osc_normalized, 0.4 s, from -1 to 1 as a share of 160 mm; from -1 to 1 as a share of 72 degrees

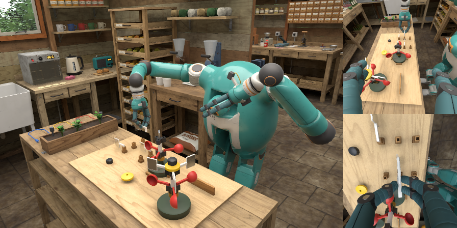R 415 -297 179, 2 12 -99, -100 1 -2, 3, tips 0 -11 145, 12 9 147, -12 9 146. L 428 170 384, 7 -78 -62, -99 0 -11, 126, tips 0 75 145, 12 -74 147, -12 -74 147. Base. Camera 1181 685 715, -66 -66 -36, -70 72 -3

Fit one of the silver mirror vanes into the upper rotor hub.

[0.239, 0.432, 0.254, -0.011, 0.005, 0.000, 1.00, 0.000, 0.000, 0.000, 0.000, 0.000, 0.000, 0.000, 0.000, 0.000, 0.000, 0.000, 0.000, 0.000, 0.000, 0.000, -1.00, 0.000, 0.000, 0.000, 0.000, 0.000, 0.000, 0.000, 0.000, 0.000, 0.000, 0.000, 0.000]
